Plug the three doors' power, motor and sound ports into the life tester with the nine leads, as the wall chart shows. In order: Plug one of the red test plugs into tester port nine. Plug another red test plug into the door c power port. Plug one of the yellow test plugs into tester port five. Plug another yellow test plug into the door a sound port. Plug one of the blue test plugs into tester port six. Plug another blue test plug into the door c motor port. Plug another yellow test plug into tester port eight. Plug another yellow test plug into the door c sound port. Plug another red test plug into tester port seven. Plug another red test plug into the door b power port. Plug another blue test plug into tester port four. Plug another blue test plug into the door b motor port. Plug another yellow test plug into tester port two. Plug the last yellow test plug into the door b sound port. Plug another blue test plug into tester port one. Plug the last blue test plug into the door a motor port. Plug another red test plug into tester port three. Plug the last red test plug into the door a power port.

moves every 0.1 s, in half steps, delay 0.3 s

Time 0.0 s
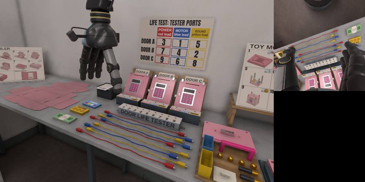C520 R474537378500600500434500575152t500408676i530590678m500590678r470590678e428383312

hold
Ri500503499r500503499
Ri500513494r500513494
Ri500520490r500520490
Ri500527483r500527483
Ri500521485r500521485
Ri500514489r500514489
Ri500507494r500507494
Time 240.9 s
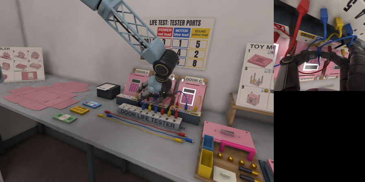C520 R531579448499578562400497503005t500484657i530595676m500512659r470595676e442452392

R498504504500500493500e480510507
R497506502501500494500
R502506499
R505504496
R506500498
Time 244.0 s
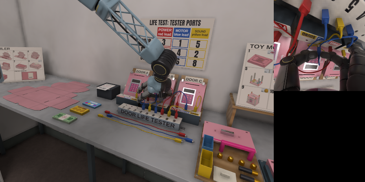C520 R531579448502578562400500503005t500484657i530595676m500512659r470595676e440452393

R502492499499490498500
R502484499499482498500
R502480499500478500500
R500482500500478500500
R498488501500486500500e509504498
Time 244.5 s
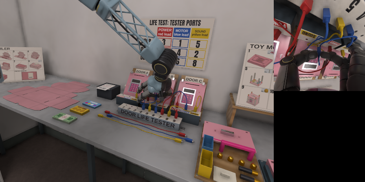C520 R531577448499578562400501496005t500484657i530595676m500512659r470595676e441452393

hold
hold
R502498499
hold
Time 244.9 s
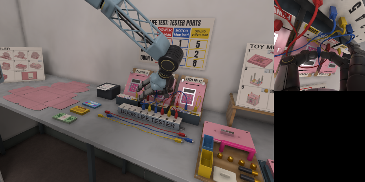C520 R530575448492579561401501486005t500484657i530595676m500512659r470595676e443452392

hold
Ri500497500
Ri500486505
Ri500485505
Ri500486504
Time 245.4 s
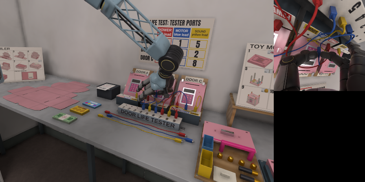C520 R531575448492578562401501486005t500484657i530594676m500512659r470595676e443452392

Ri500490502
Ri500492501
Ri500493501
Ri500493500
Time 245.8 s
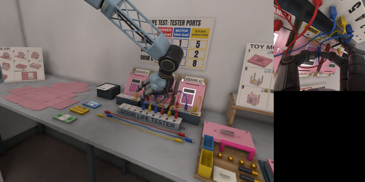C520 R531575448492578562401501486005t500484657i530577681m500512659r470595676e443452392

hold
hold
hold
hold
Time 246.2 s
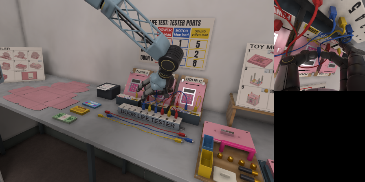C520 R531575448492578562401501486005t500484659i530569681m500513660r470595676e443452392

hold
R500500500500494500500
R502502499500486500500
R503504498498478501500
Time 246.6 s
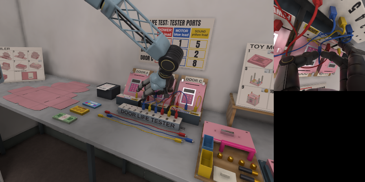C520 R531575448492578562401501486003t500487657i530568681m500513662r470595676e443452392

R503504500500470503500
R501504502501466502500
R503504500501468502500
R502502499500476500500
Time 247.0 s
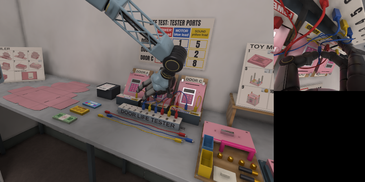C520 R530575448482579559404500471003t500486657i530568681m500513662r470595676e449455391

R503502498500484500500
R502500499500490500500
hold
hold
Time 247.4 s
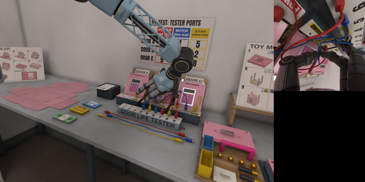C520 R530576448472579555411500454003t500486657i530569681m500513662r470595676e455459390

Ri500499499
Ri500494500
Ri500493500
Ri500492500
Ri500494499
Ri500494499
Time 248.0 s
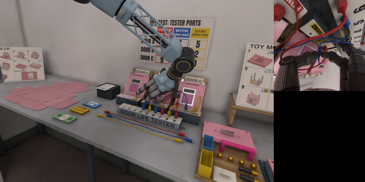C520 R531576448471579555412500453003t500486657i530566681m500513662r470595676e455459390

Ri500494499
hold
hold
hold
Ri500497499
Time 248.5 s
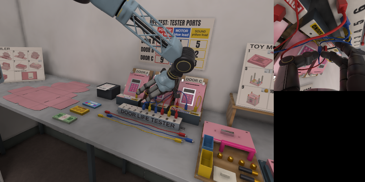C520 R531576448471579554412500453003t500486657i530556679m500513662r470595676e455459390

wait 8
R500500500502494499500
R500502500502488496500
R502506499505482494500e504518502
R502508499507478492500
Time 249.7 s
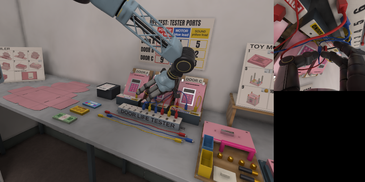C520 R530576448470578554413500451003t500486657i530553679m500513662r470595676e456459390

R502510499505482494500
R502508499504488495500
R499504498502492496500
R499504498
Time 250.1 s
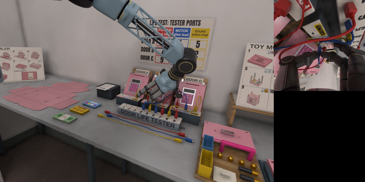C520 R531578448467578552420506441003t500486657i530553678m500513662r470595676e457463390

hold
hold
hold
R499508498503494500500
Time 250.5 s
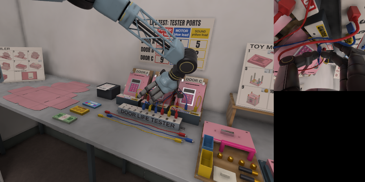C520 R531578448466579551422507438003t500486657i530553678m500513662r470595676e457463390

R500512497501490502500
R500518497500490500500
R502518499
R500518497
R500516497
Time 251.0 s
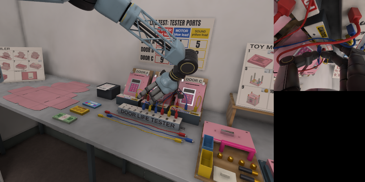C520 R531579448463579550424506435003t500486657i530553678m500513662r470595676e459465390

hold
R500514497
Ri500501499
hold
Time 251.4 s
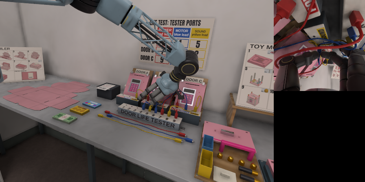C520 R531580448463579549425505434003t500487657i530552678m500513662r470595676e460466390

hold
R500508497i500502500
R500502497
R499494498504500499500
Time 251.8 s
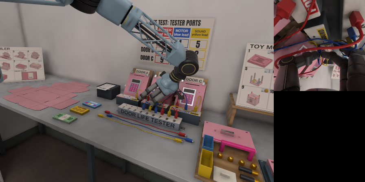C520 R531580448463579548425505434003t500487657i530552677m500513662r470595676e460466390

R499484498504504499500i500500501
R499480498506512501500
R498480497505522504500
R498482497505530506500
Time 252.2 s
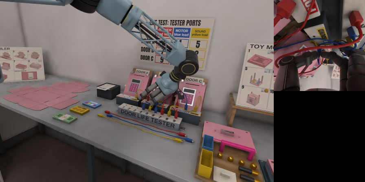C520 R531579448463579549424506435003t500487657i530553678m500513662r470595676e459464390

R496484498504534505500
R497492500501534502500
R497496500500534500500
R497500500500534500500e458478507
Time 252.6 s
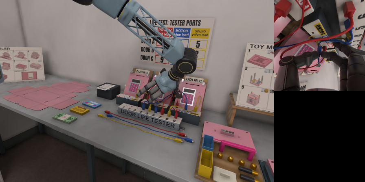C520 R531575448471576558414505450003t500487657i530552678m500513662r470595676e455457390

R497498500500534500500
R496498498500528500500
R499500498500520500500
R499500498
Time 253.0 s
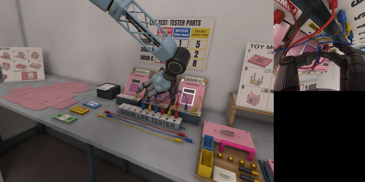C520 R531574448486576564404505473003t500487657i530552678m500513662r470595676e447452391

hold
hold
hold
R500500500500502500500i500516499
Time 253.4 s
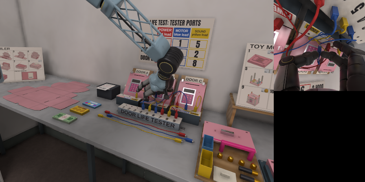C520 R530574448494576565401505485003t500487657i530552678m500513662r470595676e444450391

Ri500513500
Ri500511500
Ri500507500
Ri500507500
Ri500506500
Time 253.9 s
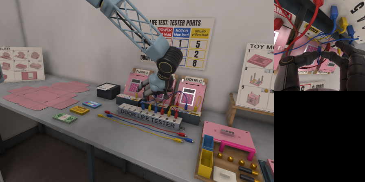C520 R530574448494576565401505486003t500487657i530562679m500513662r470595676e444450392

Ri500506500
Ri500506500
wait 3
R499500496500508500500
R500502490498518501500
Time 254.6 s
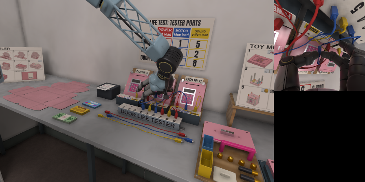C520 R531574448494576565401505486003t500487657i530572679m500513662r470595676e444450392

R498504484498526501500
R498504481498530501500e465488504
R497504482500528503500e468492504
R498502487498522501500
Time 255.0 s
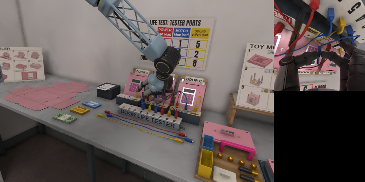C520 R531575446501576565400504497003t500487657i530572679m500513662r470595676e441448392

R500502493498514501500
hold
hold
hold
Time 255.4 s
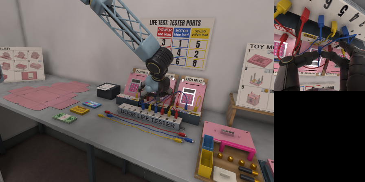C520 R531575443511577563401503513003t500487657i530573679m500513662r470595676e436446392

hold
R499510498
R498518497500502500500
R498520497
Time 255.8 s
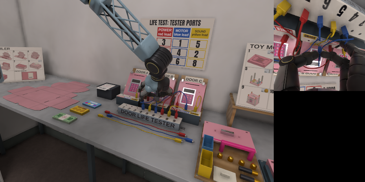C520 R531575443511577563401503513004t500486657i530573679m500513662r470595676e436446392

R494514499502502499500
R487508502
R478504507
R473502511
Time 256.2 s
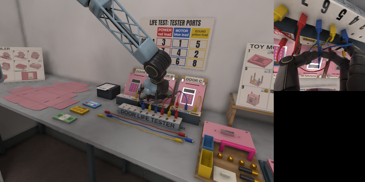C520 R530579443512576563401503515004t500486657i530573679m500513662r470595676e436449393

R470500513
R465500517
R462500519
R462500519
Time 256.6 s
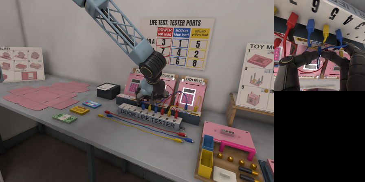C520 R525579445512576563401503515004t500486657i530574679m500513661r470595676e431448393

R463500518i500505500e467498503
R466500515
R471500512i500505500
R485500506i500505500
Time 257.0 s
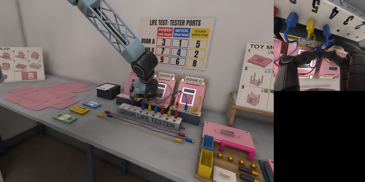C520 R517579449512576564401504515004t500486657i530575679m500513661r470595676e425447394

Ri500505500
R498502501i500505499
Ri500505499m500476485
hold
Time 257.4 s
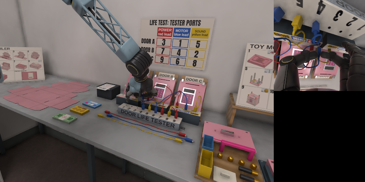C520 R513579451512576564401504515005t500484657i530582679m500512660r470595676e422446394

hold
hold
hold
hold
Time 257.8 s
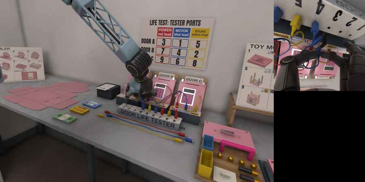C520 R513580451512576564401503515005t500484658i530587678m500512660r470595676e422446394

R502492499
R504484499498500501500
R519480495
R537480489
R557488482
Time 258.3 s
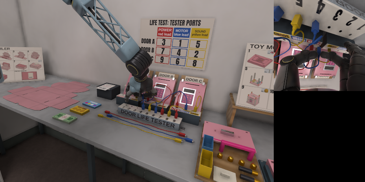C520 R513578451512577563401503515005t500484658i530587678m500512660r470595676e422445393

R570496477e552514499
R565506480e548524501
R549514485
R528514491
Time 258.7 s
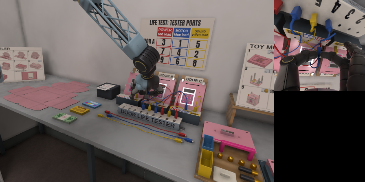C520 R524576447512577563401503515005t500484658i530587678m500512660r470595676e430445393

R512510496
R503504498500502500500
R502502499
hold
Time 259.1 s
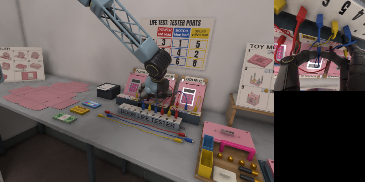C520 R531578445512577563401503515005t500484658i530587678m500512660r470595676e437448393

hold
hold
hold
R497504500503500500500
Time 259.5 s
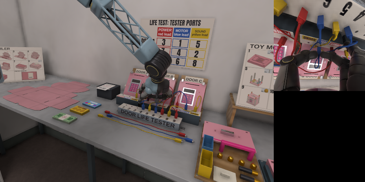C520 R532579445512577563401503515005t500484658i530587678m500512660r470595676e437449393

R497508500
R497508500
R497506500503500500500
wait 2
R500504500
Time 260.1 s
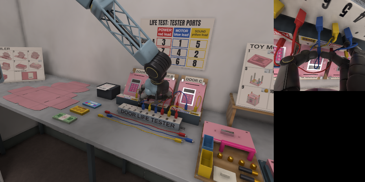C520 R531580445512576564401502516005t500484658i530587678m500512660r470595676e437450393

hold
hold
R496502501
R491500502498498501500
R484500505
